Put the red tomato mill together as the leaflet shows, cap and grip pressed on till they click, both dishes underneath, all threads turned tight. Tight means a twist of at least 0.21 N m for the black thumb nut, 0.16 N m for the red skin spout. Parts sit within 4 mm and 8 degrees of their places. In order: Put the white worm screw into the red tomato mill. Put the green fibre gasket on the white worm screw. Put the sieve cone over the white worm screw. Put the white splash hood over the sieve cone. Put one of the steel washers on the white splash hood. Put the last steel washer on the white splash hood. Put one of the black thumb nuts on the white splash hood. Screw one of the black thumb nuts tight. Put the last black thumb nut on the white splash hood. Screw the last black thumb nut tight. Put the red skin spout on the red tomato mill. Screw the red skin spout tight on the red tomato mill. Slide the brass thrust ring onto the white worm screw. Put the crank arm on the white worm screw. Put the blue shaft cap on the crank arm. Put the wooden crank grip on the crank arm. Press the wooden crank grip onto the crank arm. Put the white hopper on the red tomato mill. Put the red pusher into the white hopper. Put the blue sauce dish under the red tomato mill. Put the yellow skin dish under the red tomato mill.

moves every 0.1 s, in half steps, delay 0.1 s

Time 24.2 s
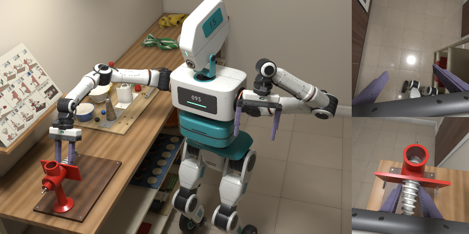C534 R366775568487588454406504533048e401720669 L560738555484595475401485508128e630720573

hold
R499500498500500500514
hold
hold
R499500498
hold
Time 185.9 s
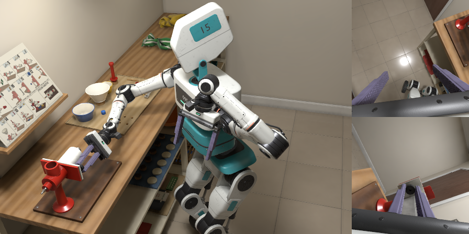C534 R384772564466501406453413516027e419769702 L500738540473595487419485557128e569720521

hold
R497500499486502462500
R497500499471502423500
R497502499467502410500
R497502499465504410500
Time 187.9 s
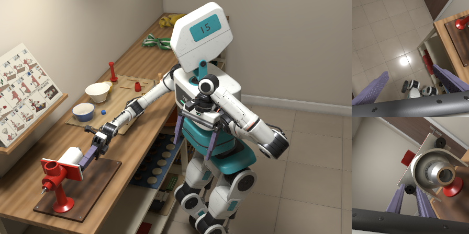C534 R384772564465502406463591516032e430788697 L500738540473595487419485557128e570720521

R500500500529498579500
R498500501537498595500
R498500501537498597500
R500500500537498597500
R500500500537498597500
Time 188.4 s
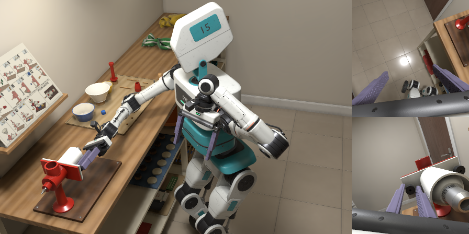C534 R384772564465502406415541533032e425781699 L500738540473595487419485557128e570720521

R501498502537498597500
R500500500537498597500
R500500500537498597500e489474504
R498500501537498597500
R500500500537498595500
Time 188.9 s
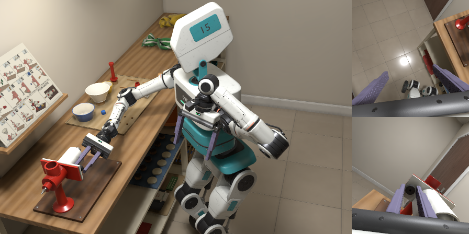C534 R384772564465501406422445529032e421773701 L500738540473595487419485557128e570720521

R500500500537498595500e484450501
R502502499537498597500e480434498
R500500500533498590500e482430491
R500500500521500554500
R500498500508500518500
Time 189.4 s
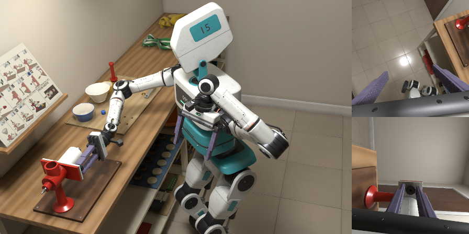C534 R384772564465501406499400500032e417759700 L500738540473596487419485557128e569720521

hold
R498502501499500498468
hold
R500500500
hold
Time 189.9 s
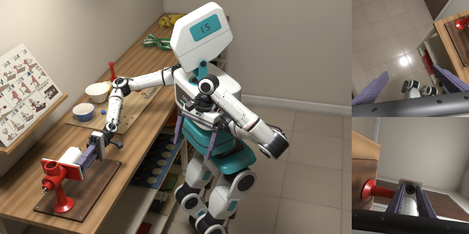C534 R384772564465501406507400496032e416756700 L500738540473595487419485557128e570720521

hold
hold
hold
hold
R500500500485500459500
R500500500470502417500
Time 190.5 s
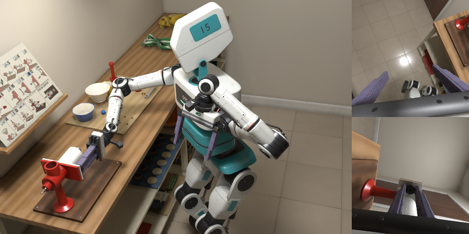C534 R384772564465501406503400498026e416756700 L500738540473595487419485557128e570720521

R500500500463502403500
R500500500463502403500
R500500500463502403500
R500500500463502403500
R500500500463502403500
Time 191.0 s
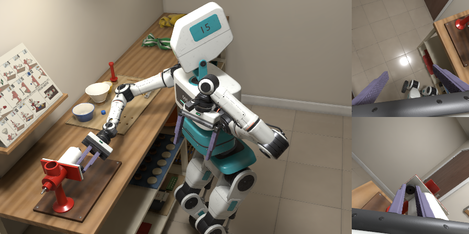C534 R384772564465502406423443528026e419767701 L500738540473595487419485557128e570720521

R500500500461502403500
R500500500461504403500
R500500500463504405500
R500500500463502405500
R500500500463502403500
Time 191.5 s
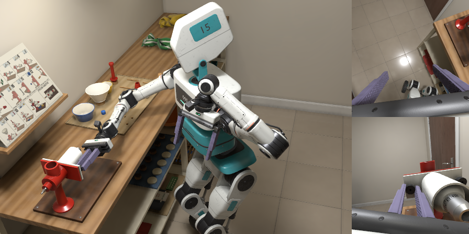C534 R384772564465502406413538533026e422776700 L500738540473595487419485557128e570720521

R500500500463502403500e522540489
R500500500465502404500
R500500500465502404500
R498500501467504410510
R498500501480502443506
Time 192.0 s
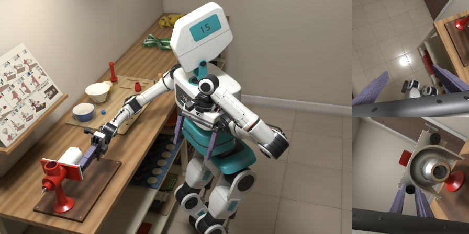C534 R384772563466502406483598508025e427785698 L500738540473595487419485557128e570720521

hold
R498502501499502498500
hold
hold
R500498500503500510500
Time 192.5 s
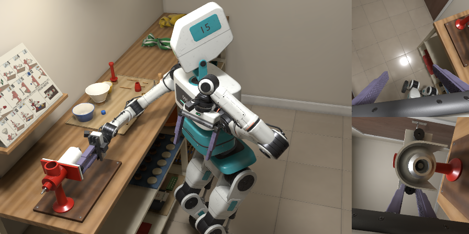C534 R384772564465502406500600502031e429788697 L500738540473595487419485557128e570720521

R500500500516500543500
R500500500529498579500
R500500500537498595500
R500500500537500597500
R500500500537498597500
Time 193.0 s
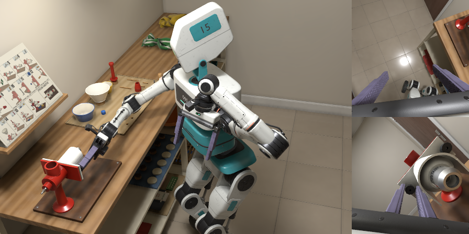C534 R384772564465502406444580523031e426783699 L500738540473595487419485557128e570720521

R502498499537498597500
R500498500537498597500
R500500500537498595500
R500500500537498595500e489474504
R500500500537498597500
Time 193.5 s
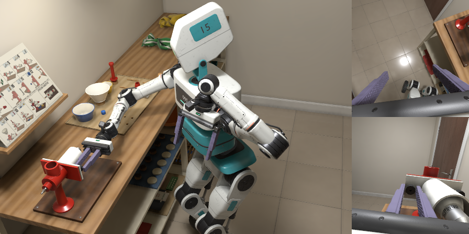C534 R384772563465501406407492535031e421774701 L500738540473595487419485557128e570720521

R500500500537498597500
R500500500537498595500
R500500500537498595500
R498500501537500597500
R500500500537500597500
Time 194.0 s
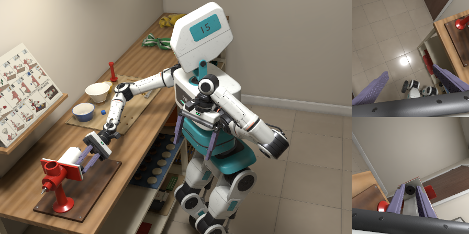C534 R384772564465501406456412516031e418765701 L500738540473595487419485557128e570720521

R502500499537498595500
R501502497537498595500e489424485
R499502498535498590500e491410478
R498498501521500554500
R498500501507500517500
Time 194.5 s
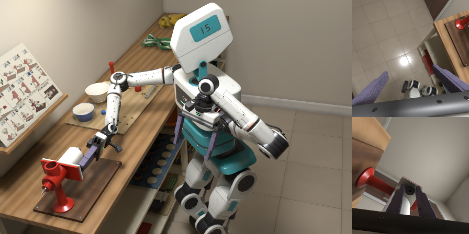C534 R384772563466501406540410485031e415747697 L500738540473596487419485557128e569720521

R500500500
R500500500500500500469
hold
hold
hold
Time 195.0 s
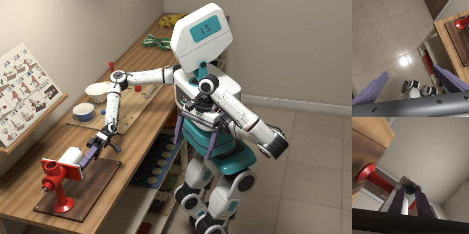C534 R384772564465501406543411483027e415745697 L500738540473595487419485557128e569720521

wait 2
R500500500484500457500
R500500500469502415500
R500500500465502402500
R500500500463502403500
R500500500463502403500
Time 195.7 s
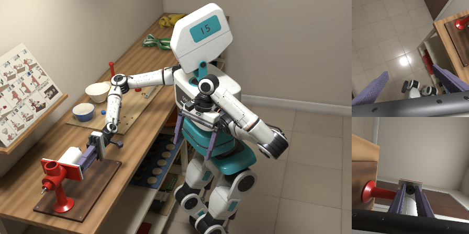C534 R384772564465501406494400501027e416753699 L500738540473595487419485557128e569720521

R500500500463502403500
R500500500463502403500
R500500500463502403500
R500500500463504405500
R500500500463504405500
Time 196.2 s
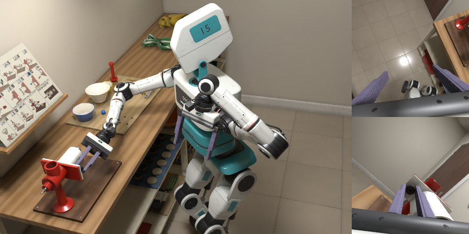C534 R384772563466502406418451529027e418765701 L500738540473596487419485557128e569720521

R500500500463504403500
R500502500463504403500
R500502500463504403500
R500502500463504403500
R500502500463504405500
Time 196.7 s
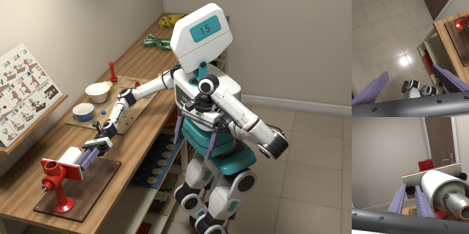C534 R384772563466502406417547531027e421775700 L500738540473596487419485557128e569720521

R500502500465502404500
R500502500465502402500
R502502499465502402500
R502502499465502404500e524540484
R502502499467502410510
